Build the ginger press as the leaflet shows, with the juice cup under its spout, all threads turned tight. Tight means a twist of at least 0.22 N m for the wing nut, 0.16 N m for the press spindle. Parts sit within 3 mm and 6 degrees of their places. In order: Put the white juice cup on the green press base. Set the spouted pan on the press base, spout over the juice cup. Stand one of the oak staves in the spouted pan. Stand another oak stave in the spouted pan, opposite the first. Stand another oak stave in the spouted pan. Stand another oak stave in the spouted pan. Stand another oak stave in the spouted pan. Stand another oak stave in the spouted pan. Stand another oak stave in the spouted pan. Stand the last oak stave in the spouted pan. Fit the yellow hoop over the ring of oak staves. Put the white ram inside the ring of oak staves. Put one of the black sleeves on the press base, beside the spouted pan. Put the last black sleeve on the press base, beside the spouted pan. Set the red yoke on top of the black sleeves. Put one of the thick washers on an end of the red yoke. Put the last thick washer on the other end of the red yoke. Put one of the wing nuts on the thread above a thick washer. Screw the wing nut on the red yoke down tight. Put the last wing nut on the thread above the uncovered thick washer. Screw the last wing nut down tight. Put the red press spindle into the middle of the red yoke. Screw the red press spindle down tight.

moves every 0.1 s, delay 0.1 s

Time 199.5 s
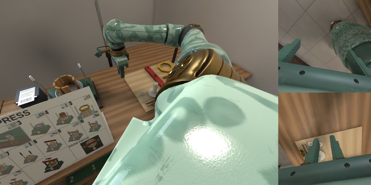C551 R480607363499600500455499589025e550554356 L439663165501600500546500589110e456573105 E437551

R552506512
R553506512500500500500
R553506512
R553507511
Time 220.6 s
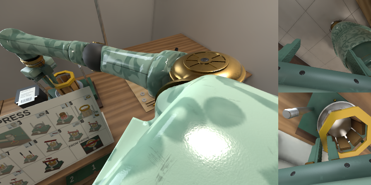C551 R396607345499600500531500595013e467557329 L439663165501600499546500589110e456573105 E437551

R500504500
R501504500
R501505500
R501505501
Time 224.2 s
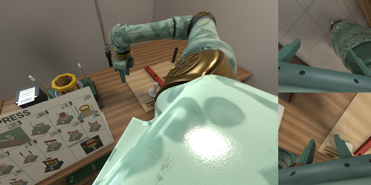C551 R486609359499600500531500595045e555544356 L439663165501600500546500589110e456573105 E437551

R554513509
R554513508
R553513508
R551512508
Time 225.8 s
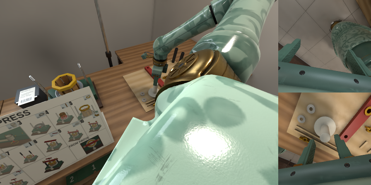C551 R525622365499600500530500595045e575519341 L439663165501600499546500589110e456573105 E437551

R501508500
R501513500
R501516500500500499500e498512506
R501514500
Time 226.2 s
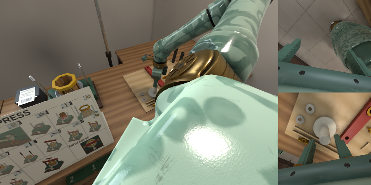C551 R526626365500600500530500595045e574520342 L439663165501600500546500589110e456573105 E437551

R500509501
R500505500
hold
hold
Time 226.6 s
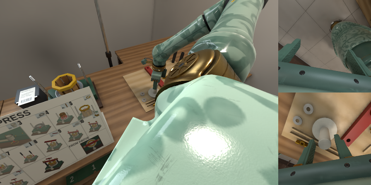C551 R526630365500600500530500595045e573524344 L439663165501600499546500589110e456573105 E437551

R500499500500500500460
R500499500500500500460
R500500500500500500490
R500500500500500500490
R500499500500500500490
hold
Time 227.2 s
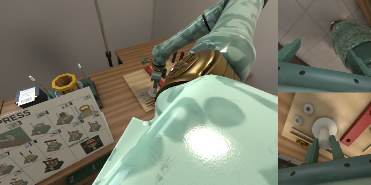C551 R526630365500600500530500595026e573524344 L439663165501600499546500589110e456573105 E437551

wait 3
R500496500
R498491499
R489487499
R477483498
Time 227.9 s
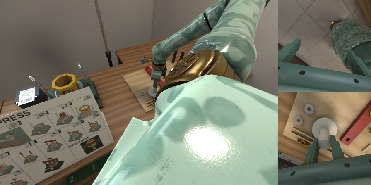C551 R525627365500600500530500595026e573523344 L439663165501600499546500589110e456573105 E437551

R465479496
R457475495
R454474494
R454474493
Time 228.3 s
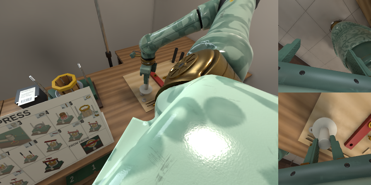C551 R509618363501600500530500595026e570526346 L439663165501600499546500589110e456573105 E437551

R454474492
R454473492
R454474491
R454474491
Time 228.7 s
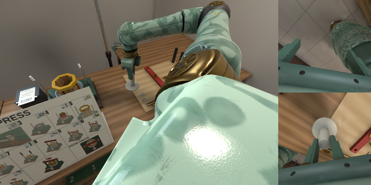C551 R488606360500600500530500595026e561537353 L439663165501600499546500589110e456573105 E437551

R454475491
R454476491500501501500e450527509
R453477492e447515507
R452478492
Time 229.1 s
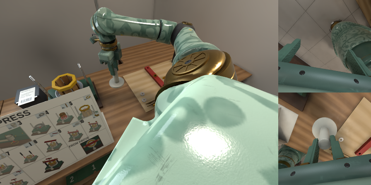C551 R468595356500600499531501595026e542553358 L439663165501600499546500589110e456573105 E437551

R451480492
R451481494
R450484495
R449487496
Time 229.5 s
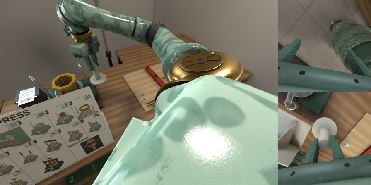C551 R446586353500600499531501595026e518554359 L439663165501600499546500589110e456572105 E437551

R448491498
R448494500
R448499503
R448503505
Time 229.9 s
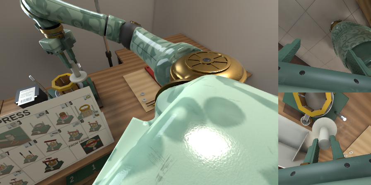C551 R423582353500600499531501595026e495550353 L439663165501600499546500589110e456573105 E437551

R451508507
R457512508
R471512507
R485511506
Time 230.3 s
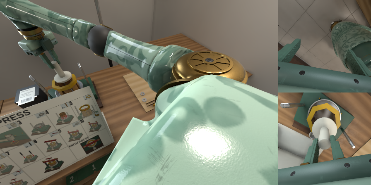C551 R403586355500600498531501595026e472547337 L439663165501600499546500589110e456572105 E437551

R494510505
R499509503
hold
R501502501
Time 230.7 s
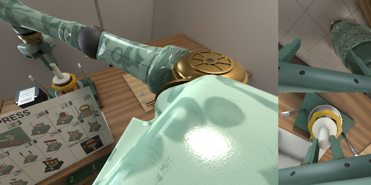C551 R400589356500600500531501595026e467546332 L439663165501600499546500589110e456572105 E437551

hold
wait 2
R501500500
R501502500
R501504500500500499500
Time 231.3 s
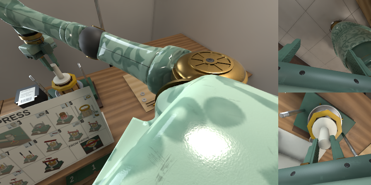C551 R400590357499600499531501595026e468546332 L439663165501600499546500589110e456572105 E437551

R500504500
R500504500
R501504500
R501504500
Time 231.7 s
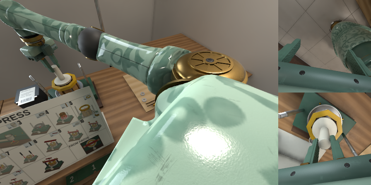C551 R400592357500600499531500595026e467547332 L439663165501600499546500589110e456572105 E437551

R500504500
R500503500
hold
hold
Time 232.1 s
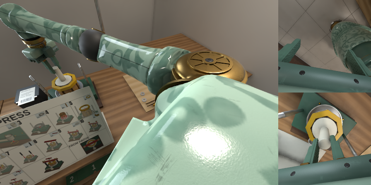C551 R400594357500600499531500595026e467548332 L439663165501600499546500589110e456572105 E437551

hold
hold
R501505499
R501512500
R500519500
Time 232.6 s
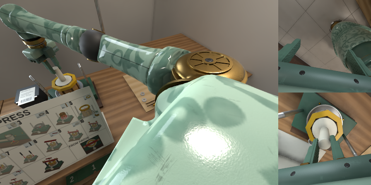C551 R400595357500600499531500595026e468549332 L439663165501600500546500589110e456572105 E437551

R500523500
R500525500
R500523500
R501516500
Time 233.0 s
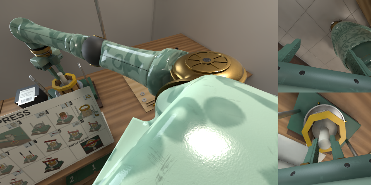C551 R400605357500600499531501595026e468553331 L439663165501600499546500589110e456572105 E437551

R501508500
hold
R500500500
hold
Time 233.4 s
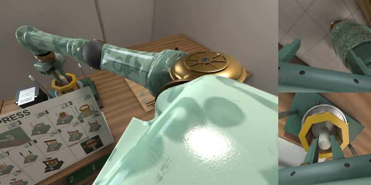C551 R400610357500600499531500595026e468555330 L439663165501600499546500589110e456572105 E437551

hold
R501500500500500500515
hold
hold
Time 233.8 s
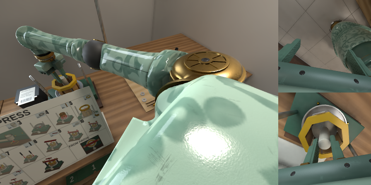C551 R400610357500600500531500595038e467555330 L439663165501600499546500589110e456572105 E437551

R500499499
R500497499
R500488500
R502478501
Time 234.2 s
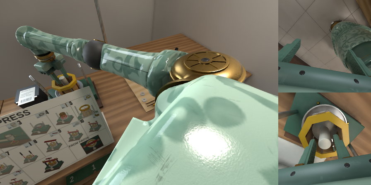C551 R400609356500600499531500595041e468555330 L439663165501600499546500589110e456572105 E437551

R507468503501502500500
R514462506501503501500e516492521
R525464511501504501500e527495529
R536470515501505501500
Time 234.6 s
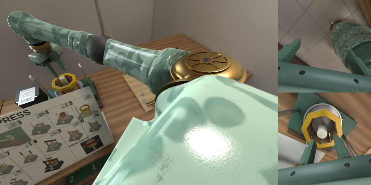C551 R403597358500600501533499594041e472552336 L439663165501600500546500589110e456573105 E437551

R544478518501506501500
R549485520501506500500
R552492521500507500500
R553497521500507501500
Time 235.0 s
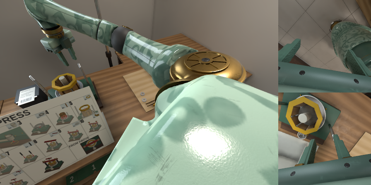C551 R421586365498600504541498591041e490552350 L439663165501600500546500589110e456573105 E437551

R553502521501507501500
R553505521501506501500
R553507521501506501500
R553509521500507501500
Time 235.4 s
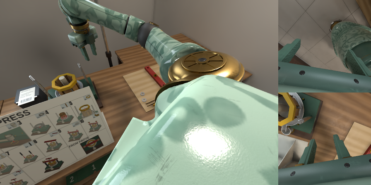C551 R444586375496600506550497587041e514553359 L439663165501600500546500589110e456573105 E437551

R553510521500507500500
R553511520501506501500
R552511520501506501500
R552511520501506501500
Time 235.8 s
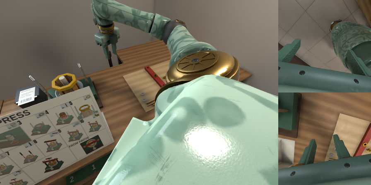C551 R467591383494600508558497581041e538551359 L439663165501600500546500589110e456573105 E437551

R551512519501505501500
R551512519501505501500
R552511519501506501500
R552511519501506502500
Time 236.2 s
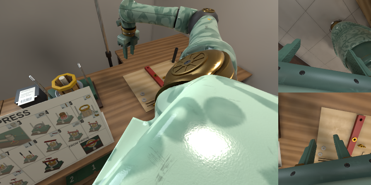C551 R489596392494599510565497576041e558540355 L439663165501600500546500589110e456573105 E437551

R552511519501505502500
R552510519501505501500
R552510519501505501500
R552509519501505502500
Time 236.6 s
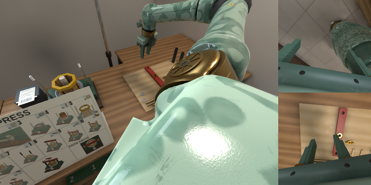C551 R512601400492599512571497570041e569528347 L439663165501600500546500589110e456573105 E437551

R552508519501505502500
R552508519501505501500
R552508519501504501500
R552507519501504501500
